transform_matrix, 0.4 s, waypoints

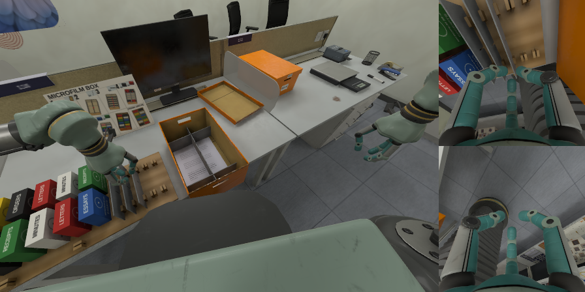R 291 -544 230, -2 1 -100, -86 -50 1, 28, tips 0 -22 147, 19 11 147, -19 11 147. L 378 261 172, 0 0 -100, 53 -85 0, 18, tips 0 17 146, 15 -8 146, -15 -9 146. Base. Head -10 52. Camera 97 -13 625, 60 -11 -79, -17 -98 0
right matrix: 0.502 -0.865 -0.018 0.291 -0.865 -0.502 0.011 -0.544 -0.018 0.010 -1.000 0.230; gripper: 0.028; thumb: 0.000 -0.022 0.147; index: 0.019 0.011 0.147; middle: -0.019 0.011 0.147
left matrix: 0.849 0.529 0.002 0.378 0.529 -0.849 -0.001 0.261 0.001 0.002 -1.000 0.172; gripper: 0.018; thumb: 0.000 0.017 0.146; index: 0.015 -0.008 0.146; middle: -0.015 -0.009 0.146
base: 0.000 0.000 0.000
head: -0.174 0.908

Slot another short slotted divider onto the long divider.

right matrix: 0.502 -0.865 -0.019 0.291 -0.865 -0.502 0.011 -0.545 -0.019 0.011 -1.000 0.230; middle: -0.020 0.011 0.147
left matrix: 0.933 0.360 0.000 0.373 0.360 -0.933 0.002 0.272 0.001 -0.002 -1.000 0.088; gripper: 0.017
